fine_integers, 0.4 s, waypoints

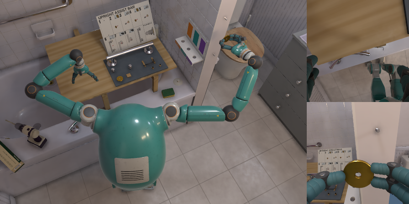R 432 -557 1272, 89 44 -13, 44 -90 -3, 36, tips 0 -27 130, 12 26 130, -12 26 130. L 398 292 973, 0 0 -100, 1 -100 0, 126, tips 0 75 145, 12 -74 147, -12 -74 147. Base. Camera -623 -63 2329, 52 -5 -85, -6 -100 2
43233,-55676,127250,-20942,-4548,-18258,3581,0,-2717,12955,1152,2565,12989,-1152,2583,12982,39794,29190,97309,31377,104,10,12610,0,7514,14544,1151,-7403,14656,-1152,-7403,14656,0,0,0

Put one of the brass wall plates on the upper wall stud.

46492,-58689,129993,-19934,-3918,-20202,2085,0,-1442,12348,1152,1646,12630,-1151,1620,12633,39790,29204,97294,31380,100,5,12610,0,7514,14544,1152,-7403,14656,-1152,-7403,14656,-16,-1,0
